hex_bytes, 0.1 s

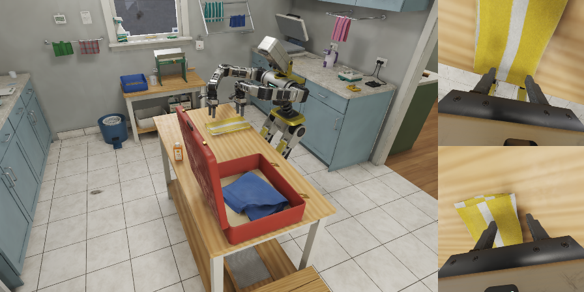R -57 890 1728, -4 98 -19, -38 16 91, 62. L 148 891 1753, 1 99 -16, -38 16 91, 63. Base. Camera 1818, 0 56 83, 100 1 0

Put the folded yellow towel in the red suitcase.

7FE7F28278008008006EB80783381F8008008006E2800800800
